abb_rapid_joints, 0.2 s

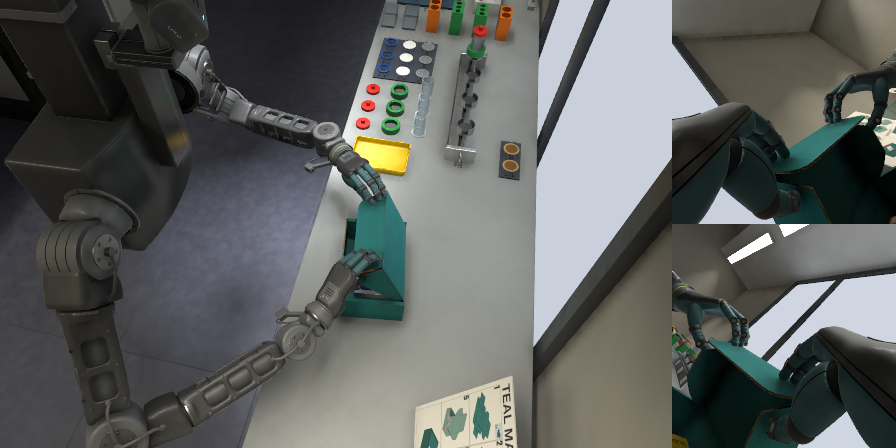R joints 14 48 -43 112 -12 16 46, 492 -49 188, 55 67 -50, 14 52 85, 47, tips 14 22 124, 21 82 125, 4 87 125, -12 91 122. L joints -13 33 -7 118 121 -29 -98, 481 143 192, 65 -58 -49, -21 48 -85, 42, tips 14 -25 124, 21 -78 125, 4 -85 125, -13 -89 121. Torso joints 364. Base. Camera 556 -632 1178, -12 57 -81, 98 17 -2
T_ROB_R: MoveAbsJ [14.3,47.8,-43.3,112.4,-12.5,15.6,45.7], vmax, fine, tool0;
T_ROB_R: g_MoveTo 47.5;
T_ROB_R: Set_thumb [13.9,21.9,124.4];
T_ROB_R: Set_index [20.8,82.0,125.4];
T_ROB_R: Set_middle [4.3,86.7,125.4];
T_ROB_R: Set_ring [-12.5,90.9,121.7];
T_ROB_L: MoveAbsJ [-13.0,33.3,-6.7,117.9,121.1,-29.1,-97.7], vmax, fine, tool0;
T_ROB_L: g_MoveTo 41.8;
T_ROB_L: Set_thumb [13.6,-24.9,123.9];
T_ROB_L: Set_index [20.9,-78.5,125.1];
T_ROB_L: Set_middle [3.6,-84.8,125.0];
T_ROB_L: Set_ring [-12.5,-89.3,121.5];
Set_torso [363.6];
Set_base [0.0,0.0,0.0];

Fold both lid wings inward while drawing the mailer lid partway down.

T_ROB_R: MoveAbsJ [20.4,54.9,-51.7,116.8,-15.1,10.5,48.7], vmax, fine, tool0;
T_ROB_R: g_MoveTo 45.7;
T_ROB_R: Set_thumb [15.5,22.4,124.6];
T_ROB_R: Set_index [20.8,81.7,125.4];
T_ROB_R: Set_middle [4.4,82.5,125.1];
T_ROB_R: Set_ring [-12.5,91.1,121.8];
T_ROB_L: MoveAbsJ [-14.9,42.5,-9.1,121.8,116.3,-25.1,-92.3], vmax, fine, tool0;
T_ROB_L: g_MoveTo 40.5;
T_ROB_L: Set_thumb [14.7,-24.2,123.9];
T_ROB_L: Set_index [20.9,-78.3,125.1];
T_ROB_L: Set_middle [3.8,-80.8,124.8];
T_ROB_L: Set_ring [-12.6,-89.8,121.5];
Set_torso [362.7];
Set_base [0.0,-0.2,0.0];
